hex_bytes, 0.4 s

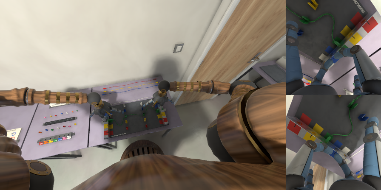R 145 822 411, 0 100 0, -12 0 99, 13, tips 0 -16 163, 133 0 168, 0 16 163, -133 0 167. L -312 822 312, 0 100 0, 12 0 -99, 14, tips 0 16 163, 136 0 166, -1 -17 163, -135 0 166. Base. Camera 1754, 0 85 53, 100 0 0

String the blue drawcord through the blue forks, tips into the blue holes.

70DCBB8137FA7FF793EF78008008008038008048008008007888007A264D39781B7FD7FF788EDD80080080083A8007CE8008008007D18007DE800800800
